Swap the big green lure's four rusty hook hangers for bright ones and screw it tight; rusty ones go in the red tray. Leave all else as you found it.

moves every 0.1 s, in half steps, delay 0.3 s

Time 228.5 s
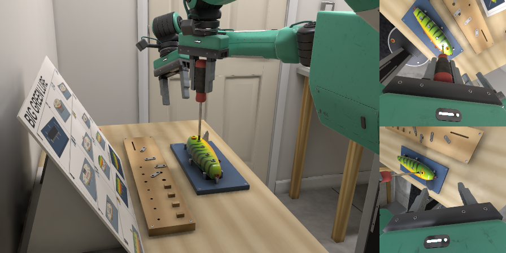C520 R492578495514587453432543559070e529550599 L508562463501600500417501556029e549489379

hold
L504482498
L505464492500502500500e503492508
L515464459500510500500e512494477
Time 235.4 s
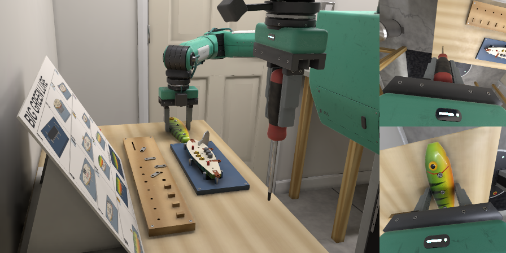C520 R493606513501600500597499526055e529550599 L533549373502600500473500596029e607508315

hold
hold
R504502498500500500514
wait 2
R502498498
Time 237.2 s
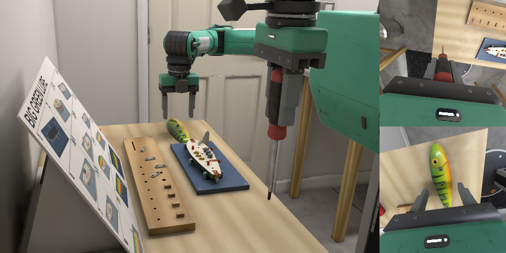C520 R494596513501600500597499526069e528547599 L533549373502600500473501596029e607508315

Re498462502
Re498466498 Le481496508
Re498466496
Re498466496
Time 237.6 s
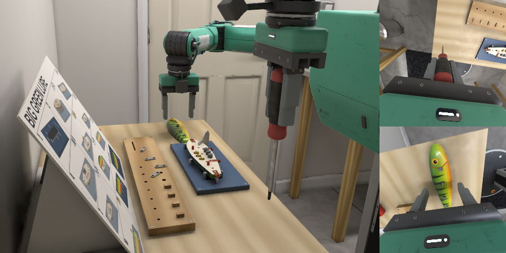C520 R494596513501600500597499526069e528542599 L533549373502600500473501596029e607508315

Re498464494
hold
Re498492496
hold
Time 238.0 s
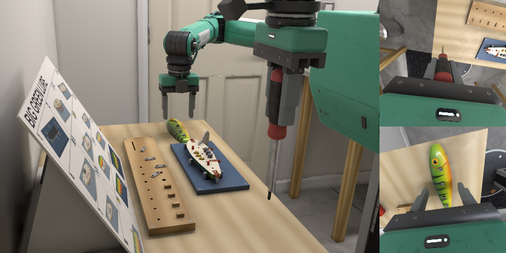C520 R494596514501600500597499526069e528534599 L533549373502600500473501596029e607508315

hold
hold
R504482498500500500460
R505464492500500500460
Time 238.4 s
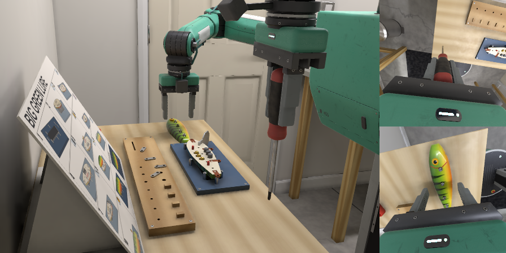C520 R493596514501600500597499526069e528531599 L533549373502600500473500596029e607508315

R513462461500500502461
R524472428
R529486409e444482428
R530498403e443482422
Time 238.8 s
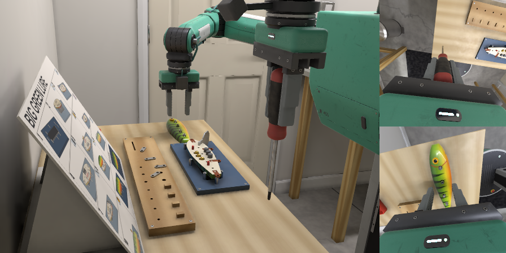C520 R494592513501600500597499526033e528529599 L533549373502600500473501596029e607508315

R530510405
R529516411500500500500
R524516432
R516512456
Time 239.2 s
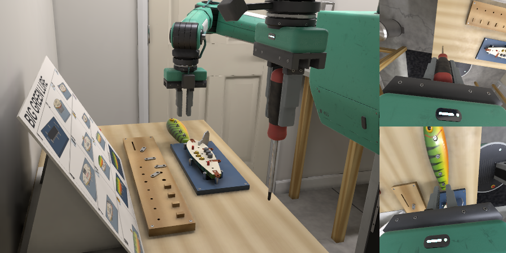C520 R498589495500600501597499526015e517525585 L533549373502600500473501596029e607508315

R510504479
R505500494
hold
hold
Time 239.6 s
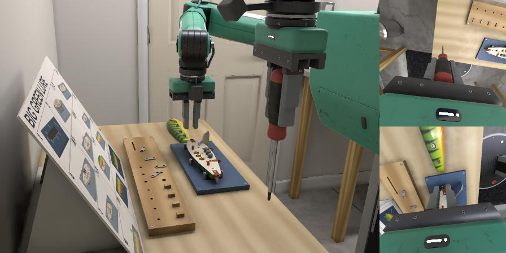C520 R503592480500600501597499526015e509525571 L533549373502600500473500596029e606508315

R504522498
R504542498
R502538500500498500500e498516500
R502522500e500506502
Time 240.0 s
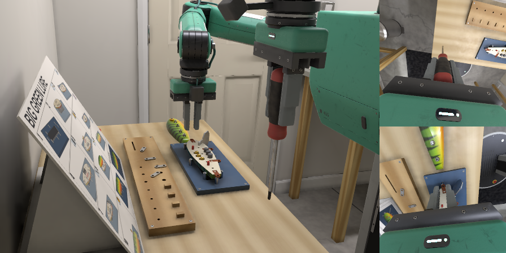C520 R503592480500600501597499526015e509525571 L533549373502600500473501596029e607508315

R504510498e498510500
R504504498
hold
hold
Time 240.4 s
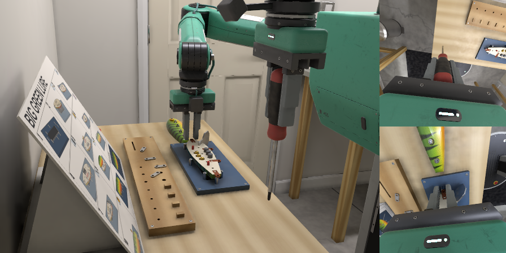C520 R503599480501600501596499526015e508528570 L533549373502600500473501596029e607508315

hold
hold
hold
hold
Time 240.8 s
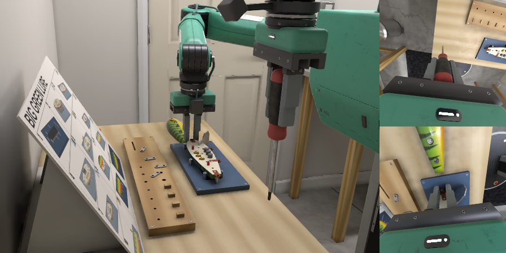C520 R503600480501600501596499527015e508528570 L533549373502600500473501596029e607508315

R502498498
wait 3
R504500500500500500495
hold
hold
R504500498500500500497
hold
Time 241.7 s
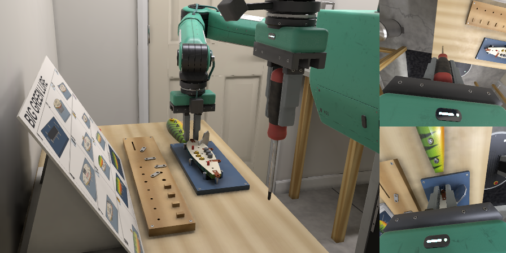C520 R503600480500600501596499526011e508528570 L533549373502600500473501596029e607508315

R504500498500500500497
R504498498
R504496498
R504492498
R502490498
R502490498
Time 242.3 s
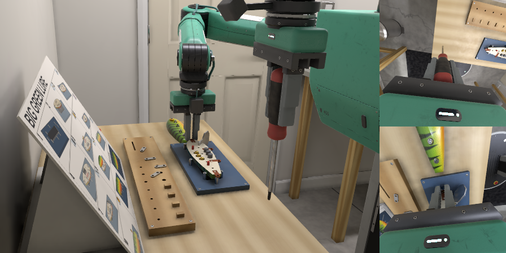C520 R503600480501600501596499526010e508528570 L533549373502600500473501596029e607508315

hold
hold
hold
hold
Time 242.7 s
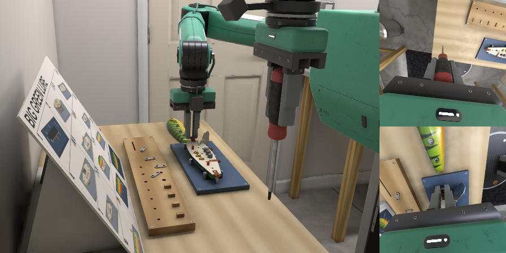C520 R503598480500600500596499527010e508528570 L533549373502600500473500596029e607508315

R504482500
R498464498500496500500
R470458498500476500500
R438464501500452500500
R414482505500436500500
R402498504500426502500
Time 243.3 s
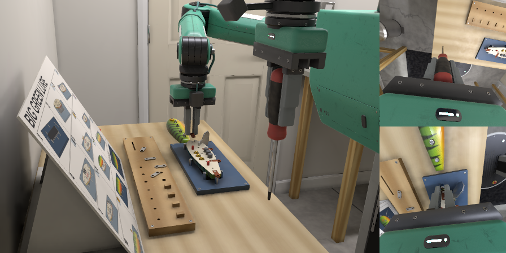C520 R503595480501600500596499528010e509526571 L533549373502600500473501596029e607508315

R398504504500422502500e490512479
R396504505500420502500e488510473
R396504505500420502500
R398504504500420502500
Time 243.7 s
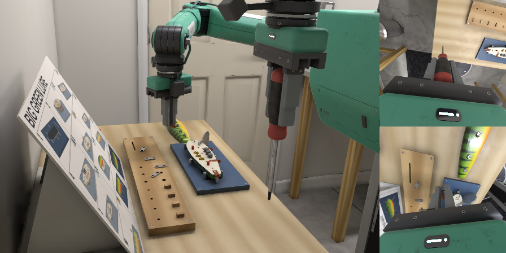C520 R485590481501600500575499566010e508526570 L533549373502600500473501596029e607508315

R398506504500422502500
R396508505500422502500
R402512504500424502500
R414520503500432502500
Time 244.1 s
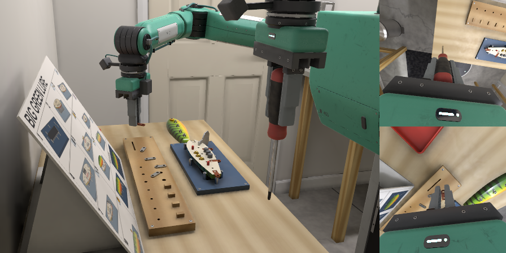C520 R465591482501600500532500595010e506528565 L533549373502600500473501596029e607508315

R450528502500458504500
R486534501
R502522500
hold
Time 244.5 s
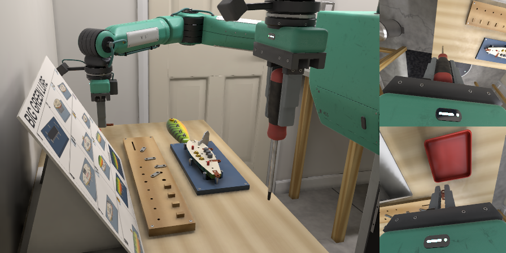C520 R441594484502600500470501595010e502532555 L533549373502600500473501596029e607508315

hold
hold
R485502491500504500500
R471506486500508500500
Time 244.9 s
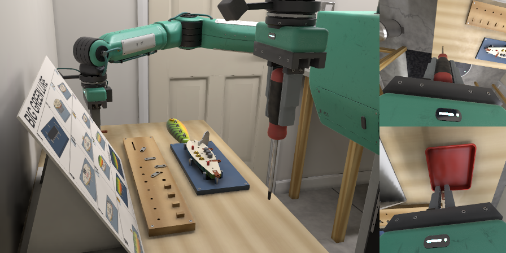C520 R439599484501600500464500593010e501535554 L533549373502600500473501596029e607508315

R475522488
R488536495
R498530498
R502516500
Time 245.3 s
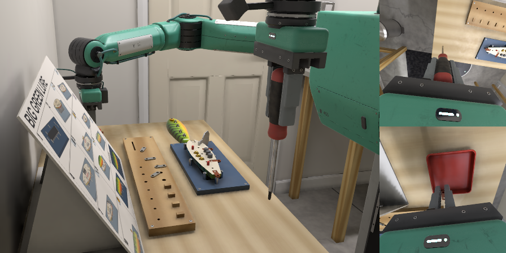C520 R435600483501600500467500594010e500535550 L533549373502600500473501596029e607508315

R504504498
hold
hold
hold
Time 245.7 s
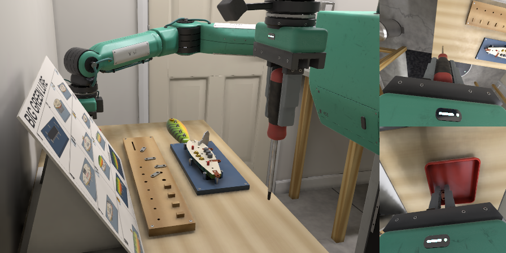C520 R433606482501600500467500594010e500539548 L533549373502600500473501596029e607508315

R504500500500502500506
hold
hold
hold
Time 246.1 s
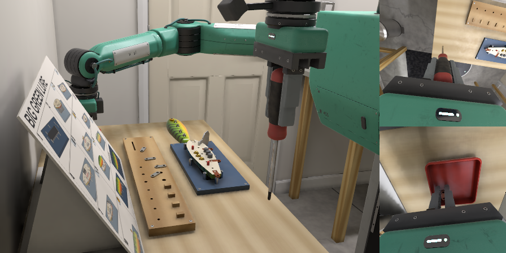C520 R433606482501600500467500595010e500539547 L533549373502600500473500596029e607508315

R504494500
R504480500
R506462498500498500500
R527450488500492500500e500474496
R554450475500486500500e502472506
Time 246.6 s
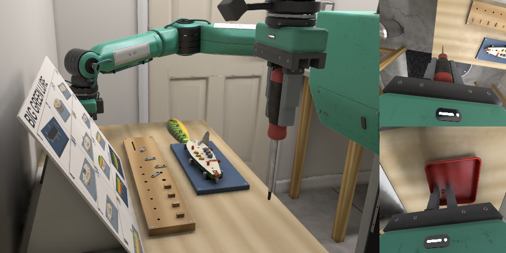C520 R433606482501600500468500595016e500539548 L533549373502600500473501596029e607508315

R577464466500478500500e503484510
R591484460500474500500e503498512
R595496458500474500500
R596498452500472500500
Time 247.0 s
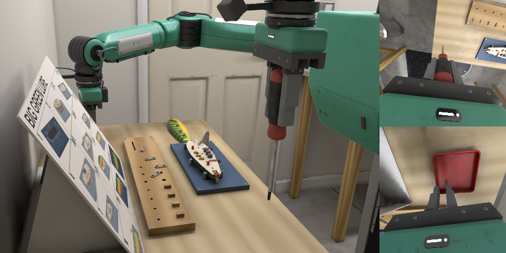C520 R437598481501600500464500593016e501533550 L533549373502600500473501596029e607508315

R590496442502472500500
R581494431502472498500
R568496418500472498500
R557498411500472500500
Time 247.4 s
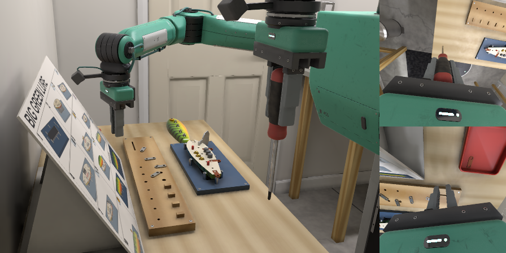C520 R455595472500600500447500585016e502531553 L533549373502600500473501596029e607508315

R546496406500472500500
R542496404500472500500
R538498405500474500500e497502412
R537502411500476500500
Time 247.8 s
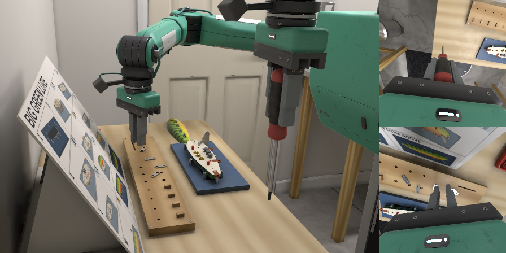C520 R472594454500600501429500570016e499530542 L533549373502600500473501596029e607508315

R525514442500486500500
R512526477500494500500
R502520498
R502508500498500500500
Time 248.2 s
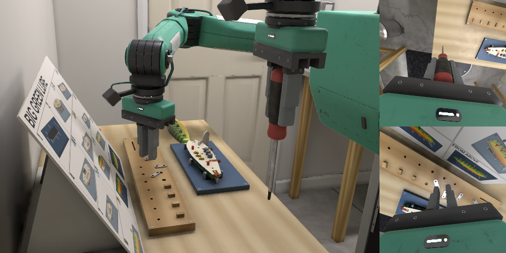C520 R479593436500600501417500557016e498530523 L533549373502600500473501596029e606508315

hold
hold
R504516498
R502532498500502500500
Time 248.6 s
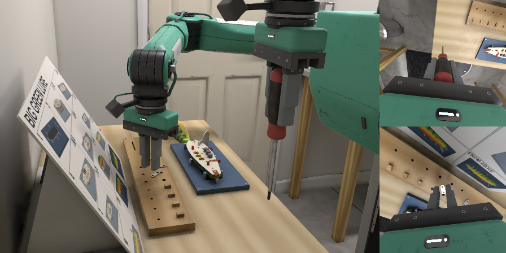C520 R481597431501600501415500553016e498532521 L533549373502600500473501596029e606508315

R502530500
R504518500
hold
hold
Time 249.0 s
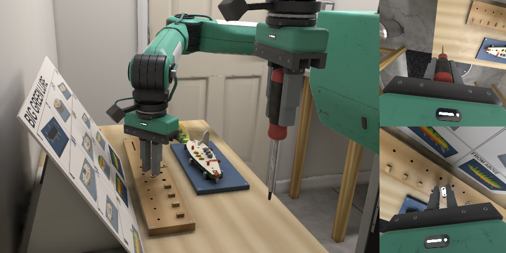C520 R481600430501600501415500553016e498534521 L533549373502600500473500596029e606508315

hold
R502500500
hold
hold
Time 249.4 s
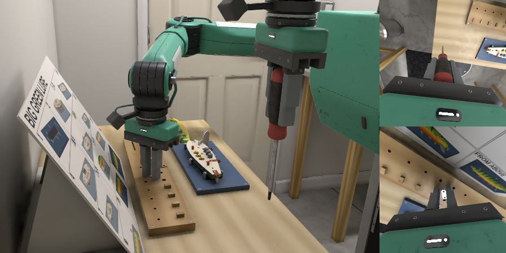C520 R481603430501600500415500553016e498535521 L533549373502600500473501596029e606508315

R502500498500500500494
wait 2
R504500500500500502497
hold
R504500500500500500497
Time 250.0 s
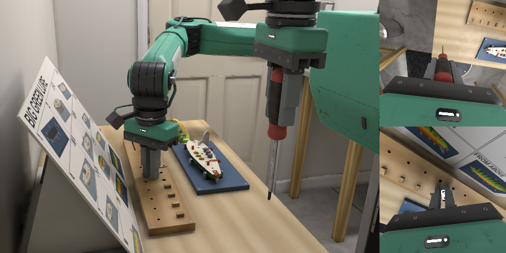C520 R481603430501600500415501553010e498536521 L533549373502600500473501596029e606508315

R502492498
R502482498
R502480500
R504488500
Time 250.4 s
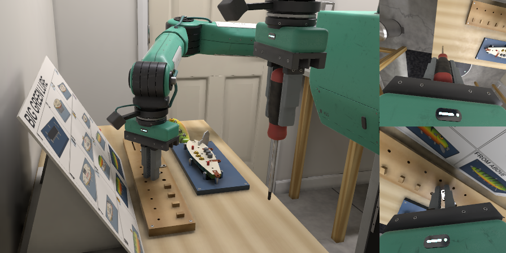C520 R481603431501600500415500553009e498535521 L533549373502600500473501596029e606508315

hold
hold
hold
R502482500
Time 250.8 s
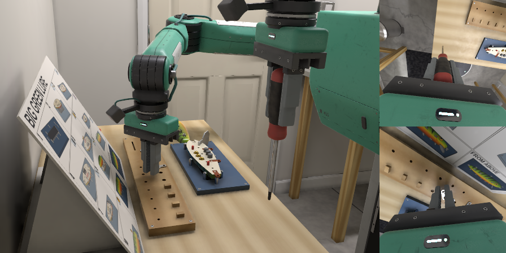C520 R481600431501600500415500553009e498534521 L533549373502600500473501596029e606508315

R504462502500504500500
R511448517502524502500
R519444535502548504500
R524462552504572504500
R529484564504586504500e502480552
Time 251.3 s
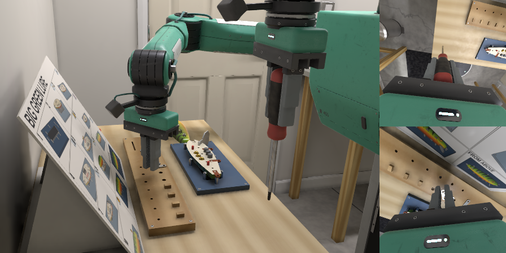C520 R481596431501600500416501554009e498532521 L533549373502600500473501596029e606508315

R532498568504592506500e504480554
R532498568504594506500
R534498567504594506500
R534496567505594508500
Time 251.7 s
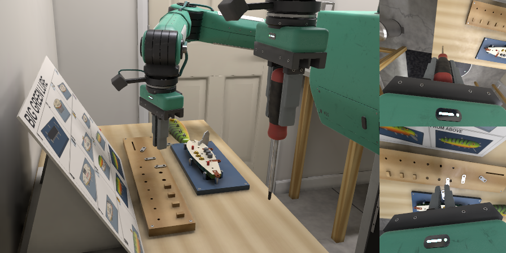C520 R486588441498600503452496587009e499525531 L533549373502600500473500596029e606508315

R532498568505592510500
R532496568505592510500e512486553
R532496568503594512500e514486553
R534498567503594512500e515492555
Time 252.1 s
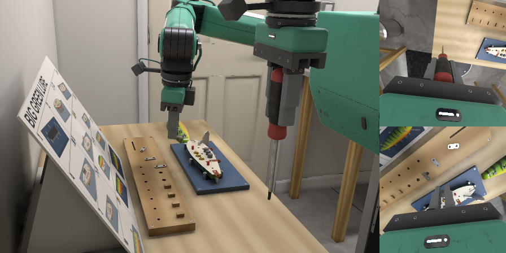C520 R493588456497600508520492598009e501521543 L533549373502600500473500596029e606508315

R533504565503590512500e514498551
R529512560503582512500e514502545
R519524537503550508500e506512528
R509532511502518502500e499516508
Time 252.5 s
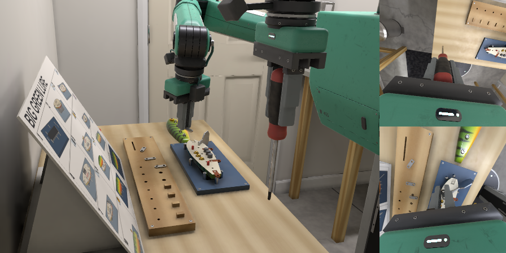C520 R499587471496599514579495562009e504517554 L533549373502600500473500596029e606508315

R504522498e496516500
R502508498
hold
hold
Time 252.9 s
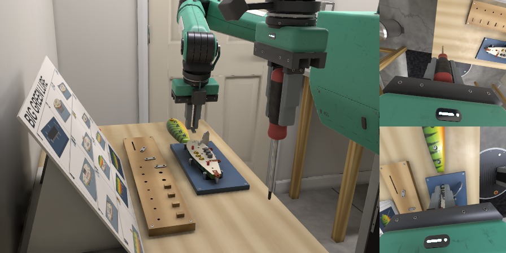C520 R503592480496598517596499527009e506518560 L533549373502600500473501596029e607508315

R504510500
R502520500500502500500
R502520500
R502514498
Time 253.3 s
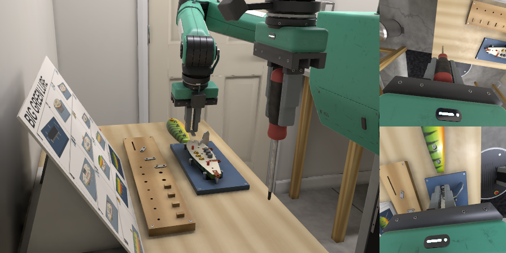C520 R503593480496598518596499527009e506519560 L533549373502600500473500596029e606508315

R502508498
R502504498
R504502498
R506502500
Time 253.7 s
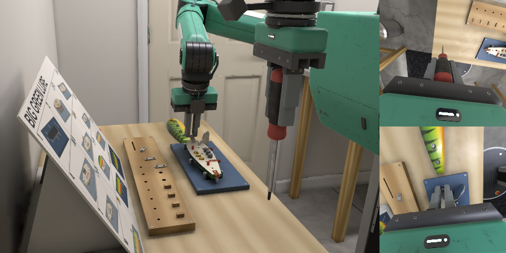C520 R503597480497598518597499526009e505521560 L533549373502600500473501596029e606508315

R504502498
hold
R502502498496500500500
R502502498492500499500
